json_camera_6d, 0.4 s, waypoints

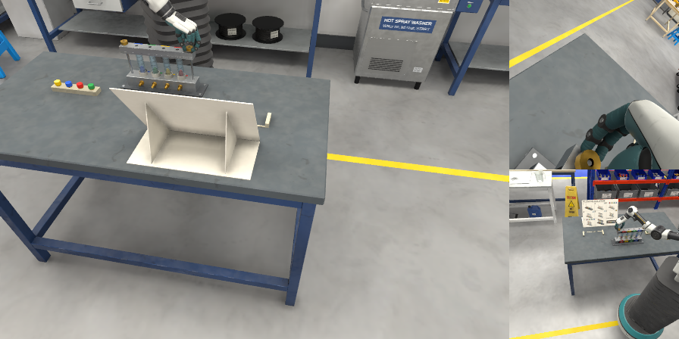R -251 -471 1331, -1 70 71, 100 5 -3, 17, tips 11 30 124, 25 62 125, 6 62 125, -10 40 60, -21 40 55. Base. Camera 1663, 1 -70 -71
{"arm": {"position": [-0.251, -0.471, 1.331], "rotation": [0.059, -0.713, 0.699, 0.998, 0.049, -0.035], "gripper": 0.017, "thumb": [0.011, 0.030, 0.124], "index": [0.025, 0.062, 0.125], "middle": [0.006, 0.062, 0.125], "ring": [-0.010, 0.040, 0.060], "little": [-0.021, 0.040, 0.055]}, "base": [0.000, 0.000, 0.000]}

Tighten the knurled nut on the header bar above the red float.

{"arm": {"position": [-0.251, -0.473, 1.331], "rotation": [0.319, -0.675, 0.665, 0.948, 0.235, -0.217], "gripper": 0.001, "thumb": [0.021, 0.062, 0.111], "index": [0.022, 0.048, 0.120], "middle": [0.006, 0.046, 0.118], "ring": [-0.010, 0.041, 0.058], "little": [-0.021, 0.041, 0.051]}, "base": [0.000, 0.000, 0.000]}
